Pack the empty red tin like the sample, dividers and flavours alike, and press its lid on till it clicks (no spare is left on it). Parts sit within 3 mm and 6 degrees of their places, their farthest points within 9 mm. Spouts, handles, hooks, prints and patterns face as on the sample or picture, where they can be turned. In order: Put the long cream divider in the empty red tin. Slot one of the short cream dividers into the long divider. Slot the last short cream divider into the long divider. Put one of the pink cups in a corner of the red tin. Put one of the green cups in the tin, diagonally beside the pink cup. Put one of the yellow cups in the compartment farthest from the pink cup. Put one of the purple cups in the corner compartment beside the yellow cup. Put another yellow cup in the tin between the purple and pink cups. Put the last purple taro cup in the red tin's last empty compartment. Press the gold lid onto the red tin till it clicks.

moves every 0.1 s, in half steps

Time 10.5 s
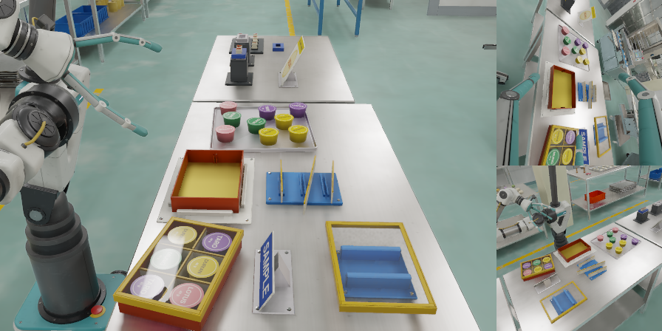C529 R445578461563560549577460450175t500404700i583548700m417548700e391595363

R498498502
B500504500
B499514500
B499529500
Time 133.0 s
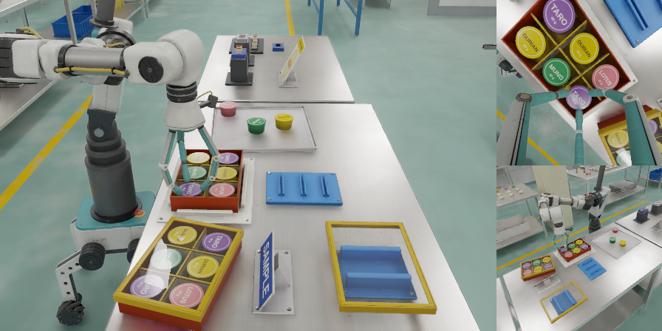C529 R467633468500600500533500405045t500471699i524514699m475514699e380568493

Ri502501500
hold
hold
R496486503
R496472503
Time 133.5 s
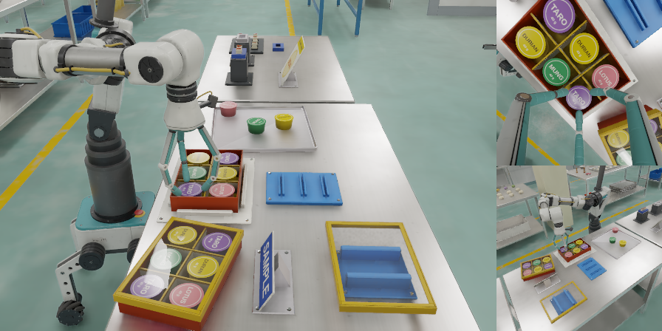C529 R467633468500600500533500405051t500468700i527516699m473516700e380568493

R499456506500508500500
R502444510500516500500
R507442519500528500500
R510446527500538500500
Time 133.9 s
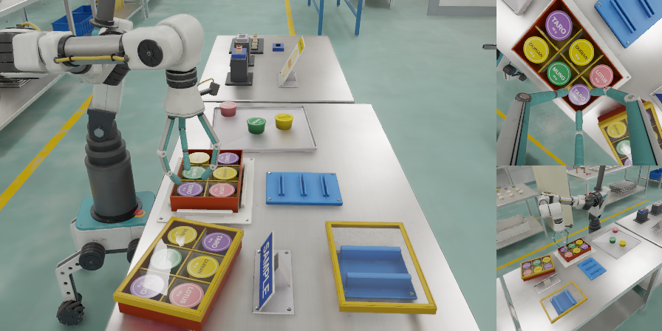C529 R468626469500600500527500404051t500468700i527516699m473516700e382566494

R516458538500546500500
R520468547500548500500
R523476553500548500500e526492500
R525480553500548500500
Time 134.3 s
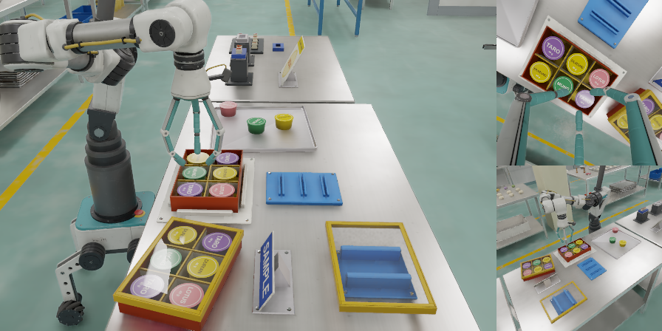C529 R471619475500600500502500400051t500468700i527516699m473516700e384562495

R522486549500542500500
R519488543500536500500
R514490536500526500500
R511492529500516500500
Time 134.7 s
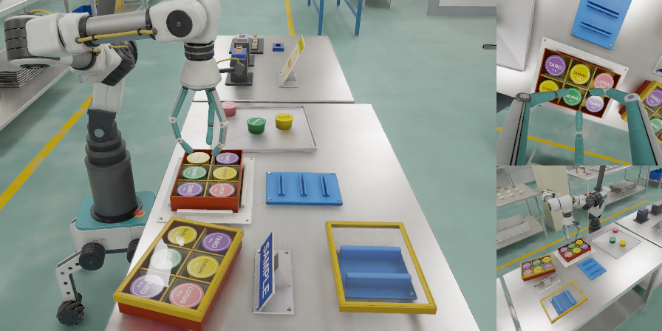C529 R475617483500600500477499403051t500468700i527516699m473516700e387560495

R507494517
hold
hold
hold
hold
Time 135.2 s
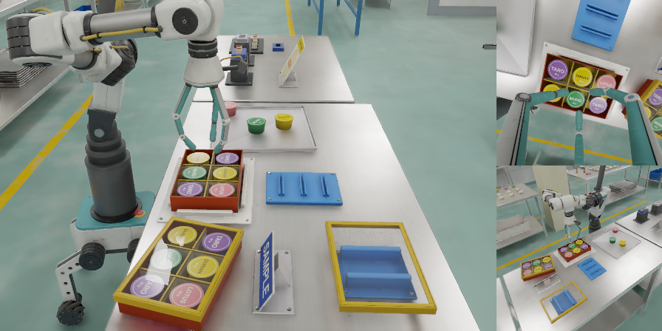C529 R476617485499600500473500404051t500468700i527516699m473516700e388560495

Rt500486502i512507502m488507502
Rt500455500i539522500m461522500
Rt500433493i563537490m437537490
Rt500429482i564537481m436537481
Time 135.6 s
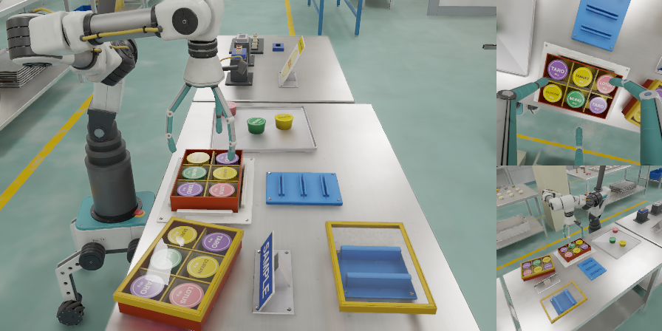C529 R476617485499600500473500404168t500409697i578545696m422545697e388560495

Rt500453483i542524482m458525482
hold
hold
Rt500499499
hold
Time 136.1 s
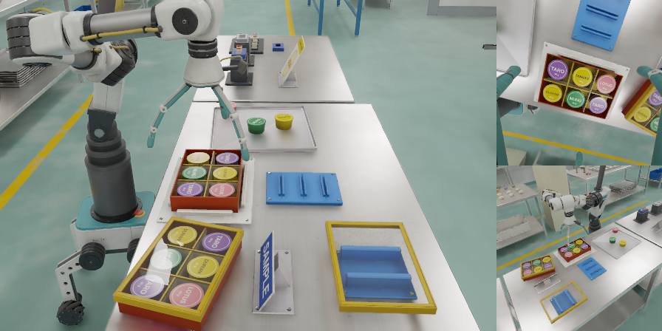C529 R476617485499600500473500404175t500375683i606561683m393562682e388560495

B499497501
B496490502
B494481504
B491472506
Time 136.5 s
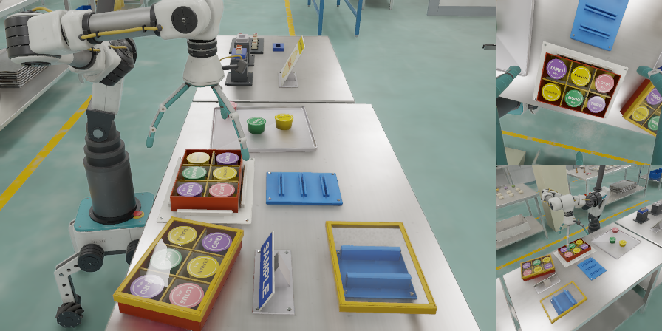C529 R476616483500600499473499404175t500376683i606561683m393562682e388560491

B489464508
B487458510
B485452511
B483447512
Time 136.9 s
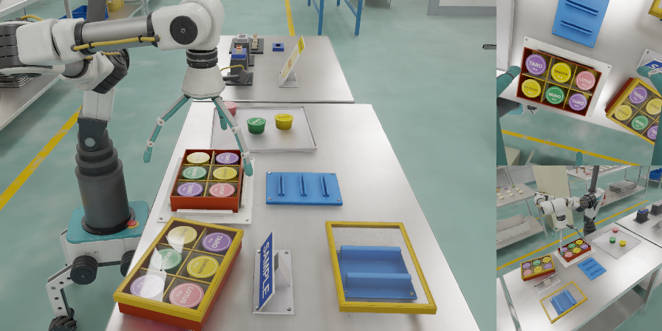C529 R478617467499600500476500403175t500376683i606561683m393562682e390560474

B482443513
B481440513
B480436514
B479434514
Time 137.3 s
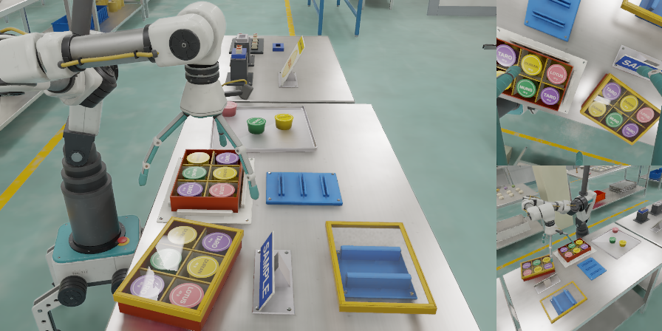C529 R479617446499600500480500402175t500376683i606561683m393562682e391560450

B479433515
B480434515
B480435515
B480438514
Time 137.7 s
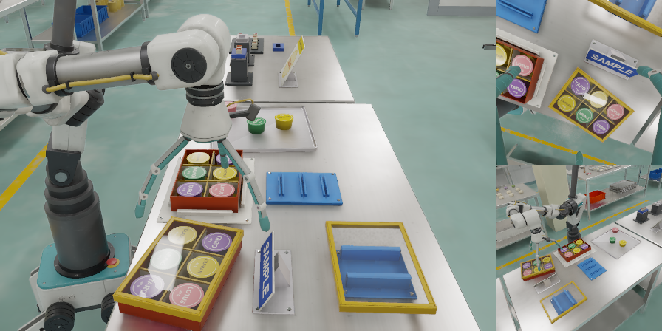C529 R483617422499600500484500401175t500376683i606561683m393562682e394560422

B481441513
B483445512
B485450511
B486457509
